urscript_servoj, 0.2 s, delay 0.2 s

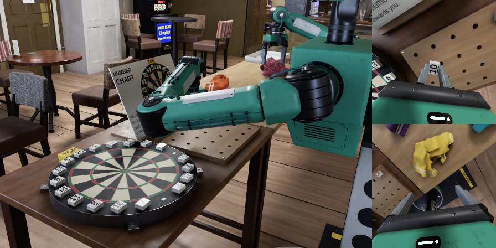R joints 103 91 -78 122 -76 112 -118, 393 -479 252, -1 0 -100, -48 -88 0, 110. L joints 75 19 -75 100 76 -102 42, 555 12 82, 1 0 -100, -58 -81 -1, 25. Torso joints 573. Base. Camera -65 1085 545, 47 -80 -37, -86 -52 2
servoj([1.8055, 1.5867, -1.3534, 2.1256, -1.3264, 1.9461, -2.0565]) # right
rq_move(0) # right
servoj([1.3096, 0.3381, -1.3034, 1.7534, 1.3312, -1.7778, 0.7328]) # left
rq_move(197) # left
set_torso([0.573])
set_base([0.000, 0.000, 0.0000])

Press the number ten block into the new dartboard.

servoj([1.8043, 1.5876, -1.3546, 2.1255, -1.3283, 1.9448, -2.0582]) # right
servoj([1.2922, 0.5914, -1.2921, 1.9463, 1.3827, -1.7631, 0.2106]) # left
rq_move(254) # left
